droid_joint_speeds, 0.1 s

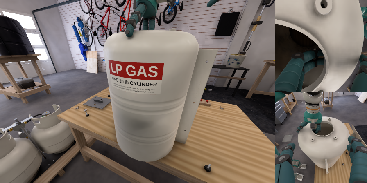R joints 96 21 -29 40 -72 91 -147, 556 78 1213, -18 83 -53, 98 20 -3, 126, tips 0 -75 146, 12 74 147, -12 74 147. L joints 103 64 -82 85 -65 98 -125, 465 236 1078, -19 -4 -98, -96 -20 19, 71, tips 0 95 132, 12 8 131, -12 7 132. Torso joints 486. Base. Head 36 26. Camera 183 54 1075, 73 53 -44, 59 -81 0

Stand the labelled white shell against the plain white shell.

[0.01, -0.01, 0.00, -0.02, 0.00, 0.00, -0.01, 0.00, 0.000, 0.000, 0.000, 0.000, 0.000, 0.000, 0.000, 0.000, 0.000, 0.01, 0.03, 0.01, 0.00, 0.01, 0.03, -0.02, 0.47, 0.000, 0.000, 0.000, 0.000, 0.011, -0.009, 0.000, 0.000, 0.000, 0.000, 0.000, 0.000, 0.00, 0.00, 0.00]
